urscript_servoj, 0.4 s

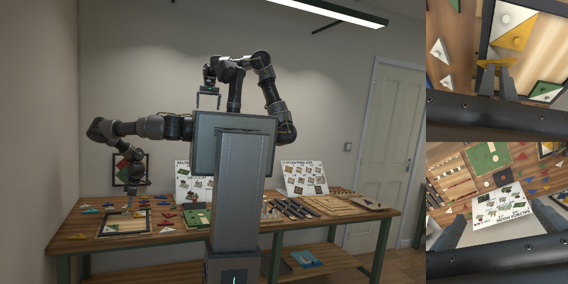R joints 162 -11 -120 82 -44 76 -162, 381 66 1452, 0 0 -100, 0 100 0, 110. L joints 80 69 -123 117 -58 -26 -129, 320 478 878, -1 14 -99, -99 -11 0, 10. Torso joints 862. Base. Camera -903 260 1434, 97 -18 -14, -17 -98 8
servoj([2.8346, -0.1913, -2.0905, 1.4384, -0.7618, 1.3184, -2.8349]) # right
rq_move(0) # right
servoj([1.3906, 1.1963, -2.1484, 2.0345, -1.0195, -0.4615, -2.2512]) # left
rq_move(232) # left
set_torso([0.862])
set_base([0.000, 0.000, 0.0000])

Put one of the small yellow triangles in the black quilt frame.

servoj([2.8340, -0.1915, -2.0916, 1.4377, -0.7615, 1.3184, -2.8356]) # right
servoj([1.3288, 1.2071, -2.1637, 2.0681, -0.9274, -0.5512, -2.5606]) # left
rq_move(254) # left
set_base([0.000, 0.000, 0.0001])
